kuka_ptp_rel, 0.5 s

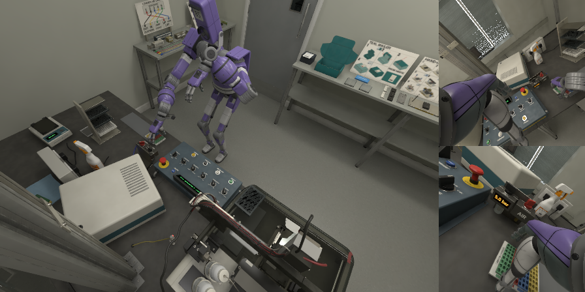R joints 79 5 -56 62 16 -66 47, 650 7 799, 0 0 -100, 100 2 0, 96, tips 15 -8 124, 24 103 125, 7 103 125, -10 40 66. L joints 111 51 -42 116 71 -110 50, 485 217 1179, 0 0 -100, -100 0 0, 96, tips 15 12 123, 21 -106 124, 4 -106 125, -13 -107 122. Torso joints 418. Base. Camera 1138 894 1855, -52 -38 -77, -64 76 5

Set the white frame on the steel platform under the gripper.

R: PTP_REL {A1 -1.01, A2 -1.11, A3 -0.29, A4 -3.47, A5 -1.38, A6 3.07, A7 0.69}
R: GRIP(95.9)
